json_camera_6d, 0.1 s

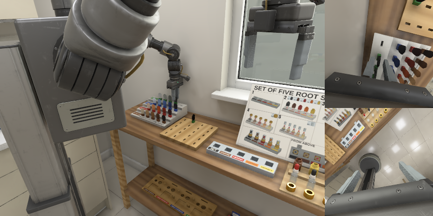R 233 -89 439, 6 91 41, 38 36 -85, 110. L 84 -67 1287, 6 91 41, -65 35 -68, 25. Base. Camera 584, -6 -91 -41
{"right": {"position": [0.233, -0.089, 0.439], "rotation": [0.922, -0.207, 0.329, 0.384, 0.359, -0.851], "gripper": 0.110}, "left": {"position": [0.084, -0.067, 1.287], "rotation": [0.759, 0.227, -0.610, -0.648, 0.350, -0.676], "gripper": 0.025}, "base": [0.000, 0.000, 0.000]}

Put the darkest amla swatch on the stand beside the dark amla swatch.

{"right": {"position": [0.232, -0.089, 0.438], "rotation": [0.922, -0.207, 0.328, 0.384, 0.360, -0.850], "gripper": 0.110}, "left": {"position": [0.086, -0.088, 1.264], "rotation": [0.792, 0.209, -0.574, -0.608, 0.361, -0.707], "gripper": 0.025}, "base": [0.000, 0.000, 0.000]}
